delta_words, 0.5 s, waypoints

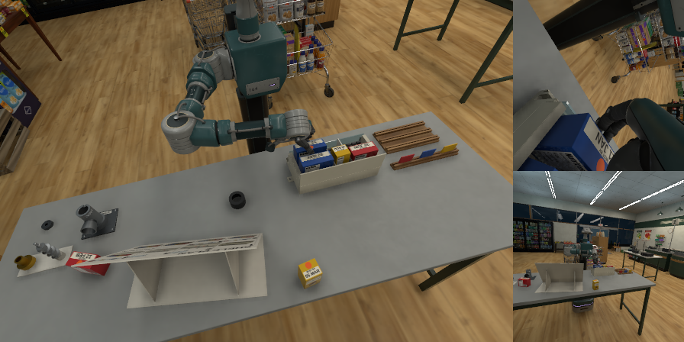R 116 659 620, 48 88 -2, -23 14 96, 44, tips 15 17 124, 24 76 125, 6 75 125, -10 43 56, -22 42 51. Base. Camera 1603, -9 78 62, 99 11 0

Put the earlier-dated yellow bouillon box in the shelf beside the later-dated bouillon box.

R left 3 up 52 near 30 tipaway 1 cw 7 open 7t500498500i500504500m500505500r500498505l501498508 B500500500
